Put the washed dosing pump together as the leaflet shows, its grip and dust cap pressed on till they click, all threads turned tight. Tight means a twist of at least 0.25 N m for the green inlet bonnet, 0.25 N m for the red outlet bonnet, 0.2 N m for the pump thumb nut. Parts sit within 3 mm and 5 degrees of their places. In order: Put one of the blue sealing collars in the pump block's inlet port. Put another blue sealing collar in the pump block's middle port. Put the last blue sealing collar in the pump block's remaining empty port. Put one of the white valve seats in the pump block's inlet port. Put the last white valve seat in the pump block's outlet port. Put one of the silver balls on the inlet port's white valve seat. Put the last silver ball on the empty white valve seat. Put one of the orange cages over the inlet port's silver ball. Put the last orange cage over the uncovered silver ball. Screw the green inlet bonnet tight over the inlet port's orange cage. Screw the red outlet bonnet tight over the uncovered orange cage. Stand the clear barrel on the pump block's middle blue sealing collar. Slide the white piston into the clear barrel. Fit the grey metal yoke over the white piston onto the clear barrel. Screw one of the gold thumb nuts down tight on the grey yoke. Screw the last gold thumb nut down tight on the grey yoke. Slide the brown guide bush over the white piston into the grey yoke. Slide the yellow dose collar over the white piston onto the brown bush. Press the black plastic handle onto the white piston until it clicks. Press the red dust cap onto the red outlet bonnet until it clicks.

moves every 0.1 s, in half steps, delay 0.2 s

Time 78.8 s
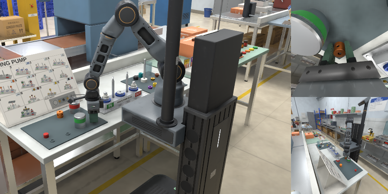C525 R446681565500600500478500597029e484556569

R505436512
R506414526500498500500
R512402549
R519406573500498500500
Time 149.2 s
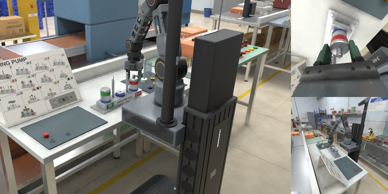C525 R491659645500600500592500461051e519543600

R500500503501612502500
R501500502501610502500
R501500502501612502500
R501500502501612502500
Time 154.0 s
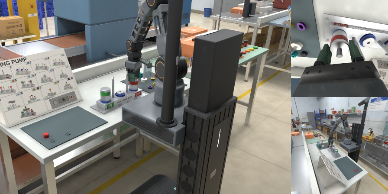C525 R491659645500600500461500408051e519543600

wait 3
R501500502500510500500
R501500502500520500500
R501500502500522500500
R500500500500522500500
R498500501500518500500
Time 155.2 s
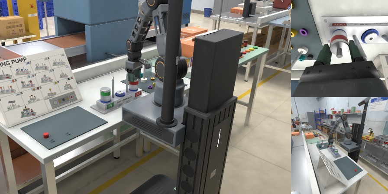C525 R491659645500600500446500416052e519543600

hold
R501500502500504500510
R501500502500504500507
hold
hold
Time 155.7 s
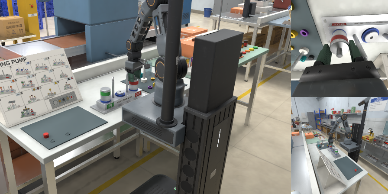C525 R491659645500600500445500417052e519543600

hold
hold
hold
hold
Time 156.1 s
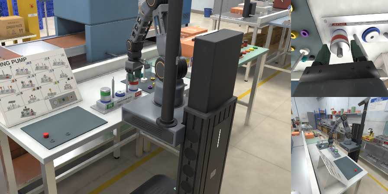C525 R491659645500600500443500418059e519543600

hold
R499480498
R500456500
R501428502500498500500
R504406507500494500500
R509398529500484500500
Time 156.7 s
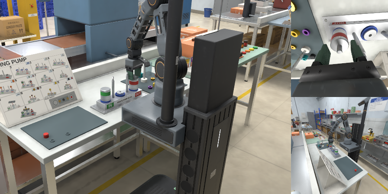C525 R491653645500600500444500417059e523541594

R516408557500470500504
R524440589500454500500
R529470611500440500500
R534490623499430498500
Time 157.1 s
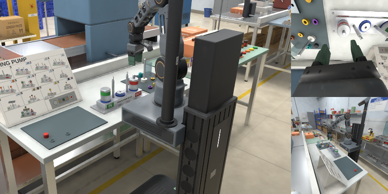C525 R494631656499600501463500407059e527539590

R534500623502426499500
R535502624502424499500
R533504625502422499500
R534510623502422499500
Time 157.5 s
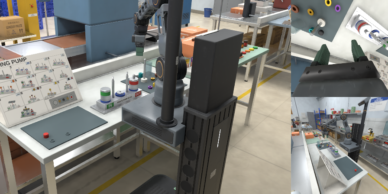C525 R500630679499600500509500400063e524546608

R534520623502420499500
R534542620501420502500
R532568614501424502500
R526586598502434499500
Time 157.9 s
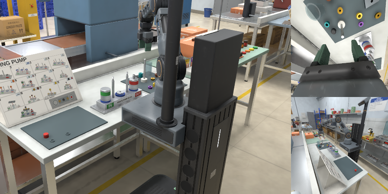C525 R507632705500600500562500422063e524560629

R520590577502448499500
R513570547503468500500
R508548522503484500500
R501522507
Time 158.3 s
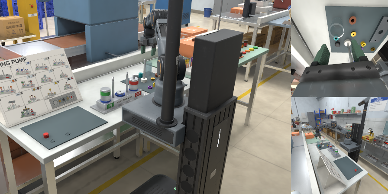C525 R513650725500600500591500458063e524580644

hold
R498502501
hold
hold
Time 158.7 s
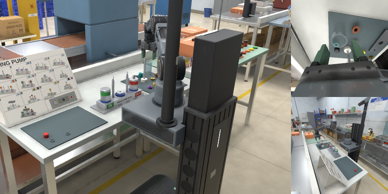C525 R513653726500600501592501460063e524582645

R500512500
R498526501
R498542501
R498550501
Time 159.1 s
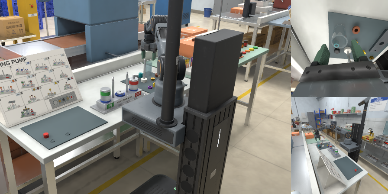C525 R513657726500600501592501460063e524583645

R500542500
R500530500
R500516500
hold
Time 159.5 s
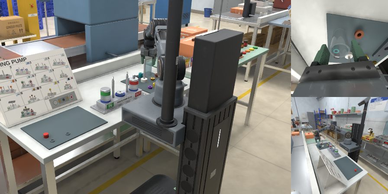C525 R513665726500600501592501460063e524587647

hold
R500500500500500500483
hold
hold
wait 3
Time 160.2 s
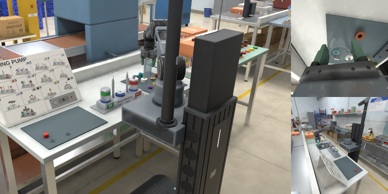C525 R513666726500600501592501460061e524588647

hold
hold
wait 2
R500480500
R500456500
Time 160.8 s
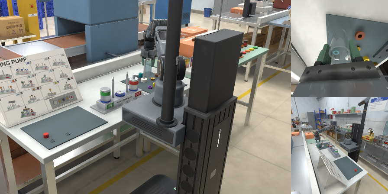C525 R513665726500600501592501460050e524588647

R500426500
R500402497
R496386485
R489386470
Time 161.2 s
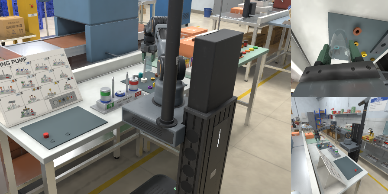C525 R513651726500600501592501460050e524581644

R477392444497498500500
R469396422
R465402407500496500500
R460414401500496500500
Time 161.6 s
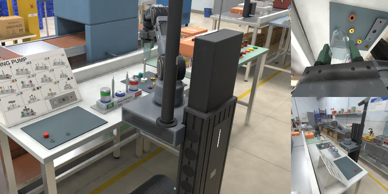C525 R508628715500600500592500460050e524564633

R456436393498494501500
R456460386497492500500
R455480382499490498500
R453494380500490500500
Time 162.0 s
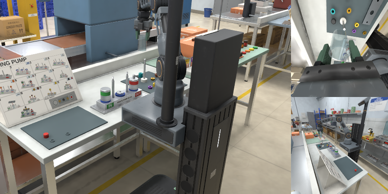C525 R500613692500600501594501465050e523548612

R453500380498488501500
R452502382498486501500
R452502382498482501500
R452502379500480500500
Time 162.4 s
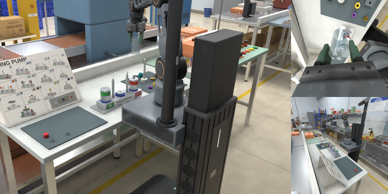C525 R490612667499600501596501473050e526540593

R453500380500478500500
R453502383497474500500
R456512393497474500500
R462526407498476501500
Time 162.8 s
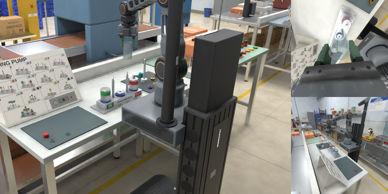C525 R480613641500600501599501490050e532537578

R474552434498482501500
R484578462498490501500
R492596484
R496602495500498500500
